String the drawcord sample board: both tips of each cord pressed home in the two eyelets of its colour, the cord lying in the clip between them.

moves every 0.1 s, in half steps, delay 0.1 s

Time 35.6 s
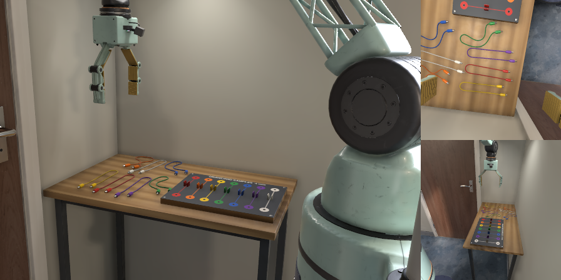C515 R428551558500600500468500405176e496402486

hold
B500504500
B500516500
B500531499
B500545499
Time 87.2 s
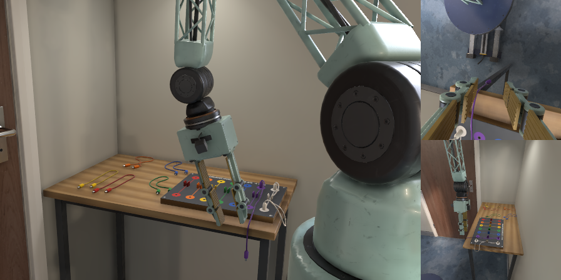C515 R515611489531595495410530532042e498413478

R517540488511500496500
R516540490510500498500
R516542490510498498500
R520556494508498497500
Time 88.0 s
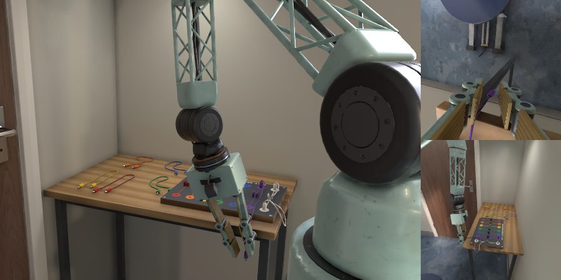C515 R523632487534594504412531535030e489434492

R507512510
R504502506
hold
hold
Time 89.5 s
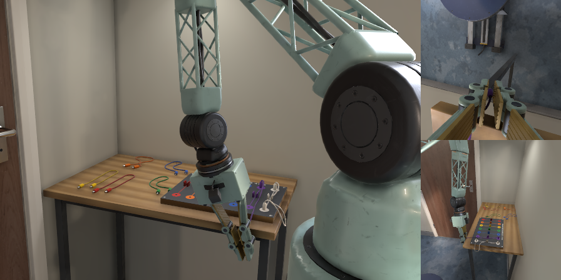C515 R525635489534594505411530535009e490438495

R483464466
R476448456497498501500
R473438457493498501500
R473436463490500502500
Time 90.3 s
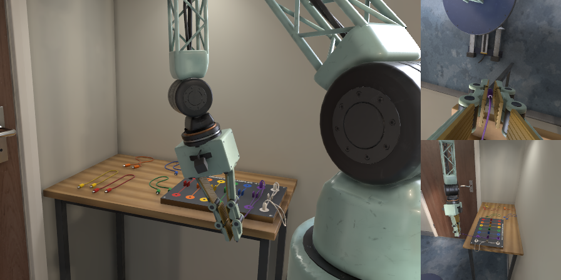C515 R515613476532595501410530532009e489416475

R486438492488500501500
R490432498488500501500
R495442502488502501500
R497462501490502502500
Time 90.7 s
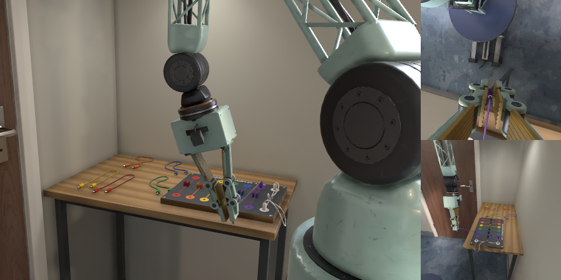C515 R512600475530595495410530531009e496404465

R497498501492500503500
R496536498
R496562498
R499570497
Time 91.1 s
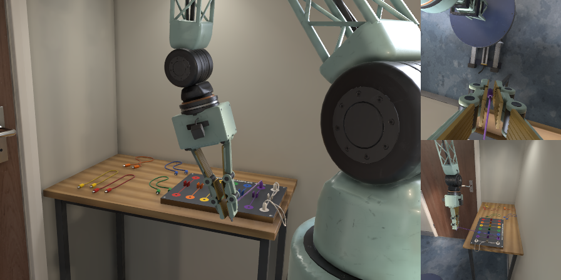C515 R512601475529595491409530529009e499403465

R501558503
R503542508
R505520513
R509498519502502501500
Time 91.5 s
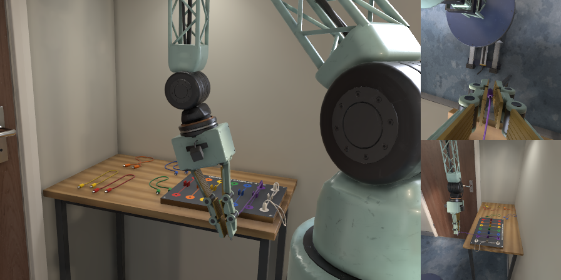C515 R512613476529595491410531530009e492414475

R520478524502508501500
R534462526502518501500
R551446528504532502500
R565432525507546503500
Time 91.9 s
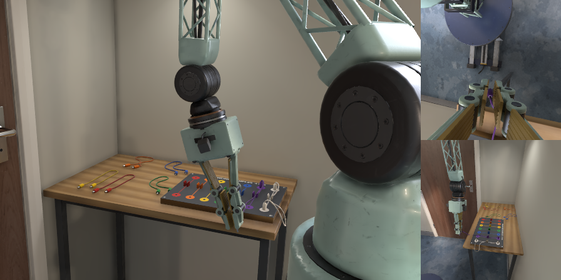C515 R517607481527596489412529538009e500411476

R575426523508554501500
R578428522508556501500
R570450521509562500500
R558480517512568499500
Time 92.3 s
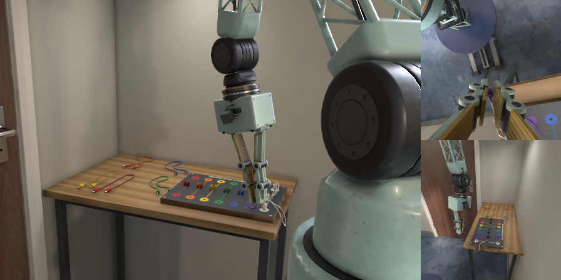C515 R532593486519597486432523570009e523397471

R537514519512572497500
R516538523515572496500
R491544535518564495500
R468534551521552496500
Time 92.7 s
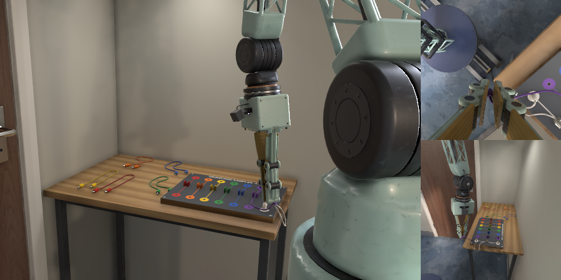C515 R539596490513598487477516596009e534397474

R455518565521540496500
R452508577518528495500
R462504579513518495500
R480504579510508498500
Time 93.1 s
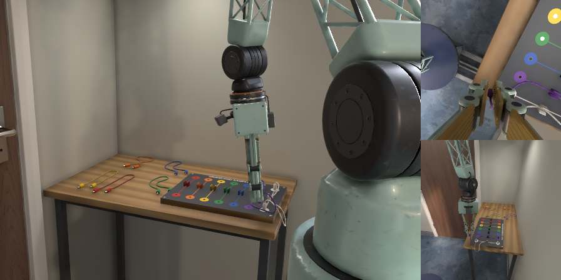C515 R530600504514599495504505600009e528402478

R495504566506504501500
R502504545
R504502526
hold
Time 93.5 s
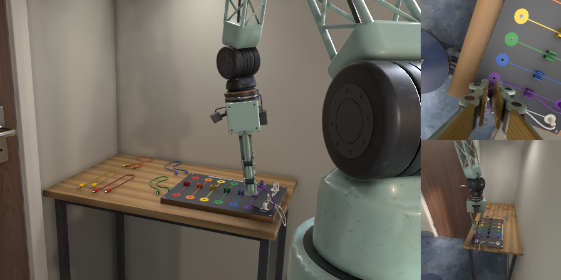C515 R529601515515599496507503600009e527405482

hold
hold
R499500502
hold
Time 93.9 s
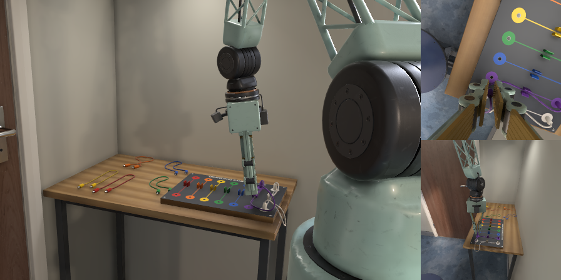C515 R529601516515599498507502600009e527405482

hold
hold
R486514498502498501500
R475526497503498503500
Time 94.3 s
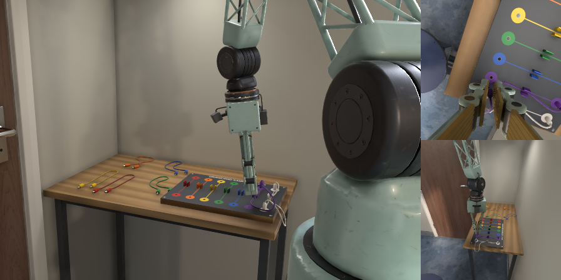C515 R529601516515599497507502600009e527405482

R477530498
R489522500
R498514499
R503510499
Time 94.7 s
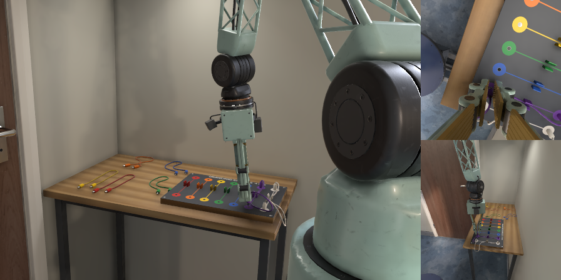C515 R525606516514599499506501600009e524409485

R504506500
R502506501
R500506500
R500510500
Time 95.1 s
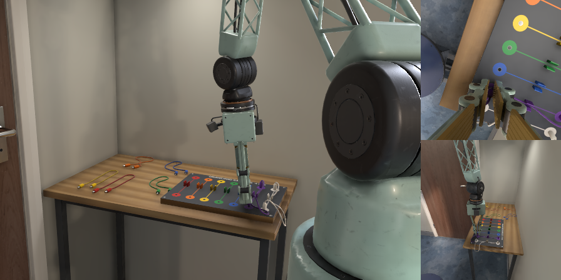C515 R525608516513599499506501600009e524410486

R500514500
R500520500
R500520500
R500518500
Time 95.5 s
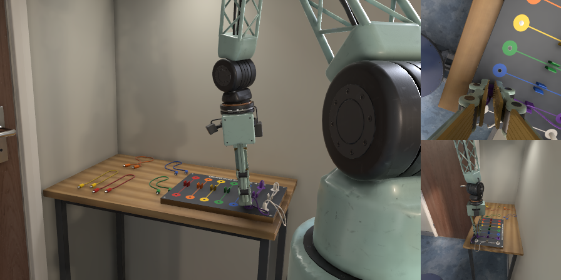C515 R525610516513599499506500600009e523411487

R500512500
hold
hold
R501506498
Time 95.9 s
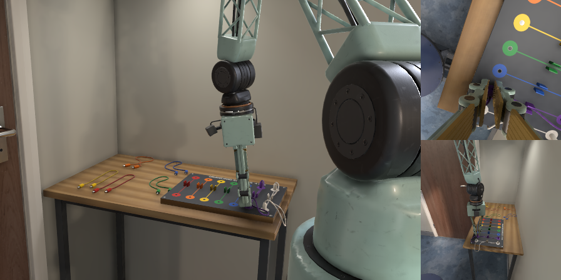C515 R525610516514599499506501600009e523412488

R501502498502500501510
R500500500
hold
hold
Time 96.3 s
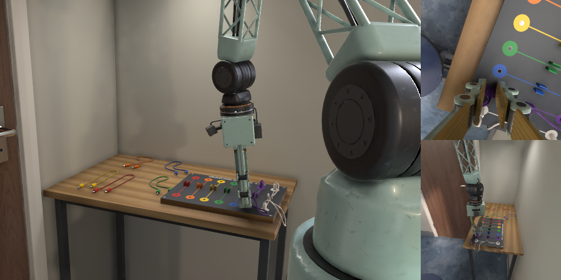C515 R525610516514599500506500600020e523412488

hold
R496492500
R488482503
R477464516499492502500
